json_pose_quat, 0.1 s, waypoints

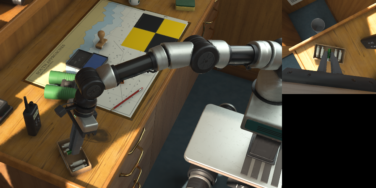R 563 542 51, 15 20 -97, 80 -60 0, 13. Camera 84 1216 1131, 25 -66 -71, -92 -40 4
{"arm": {"position": [0.563, 0.542, 0.051], "rotation": [0.058, -0.887, -0.444, -0.112], "gripper": 0.013}}

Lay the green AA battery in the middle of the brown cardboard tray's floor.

{"arm": {"position": [0.565, 0.543, 0.051], "rotation": [0.059, -0.886, -0.446, -0.114], "gripper": 0.000}}
